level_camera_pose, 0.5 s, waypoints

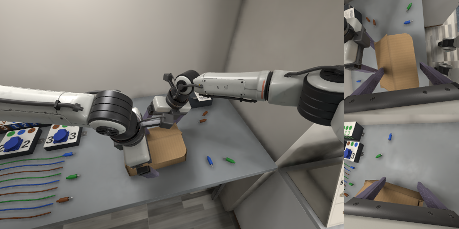R -63 495 411, -42 90 11, 86 36 35, 112. L -70 434 256, 12 95 28, 27 24 -93, 128. Base. Camera 551, 0 72 70, 100 0 0
R484624353458590511586536535112 L482608314512595528527524407128 B500500500

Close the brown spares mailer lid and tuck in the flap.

R484624352 L482608313515598516528511405128
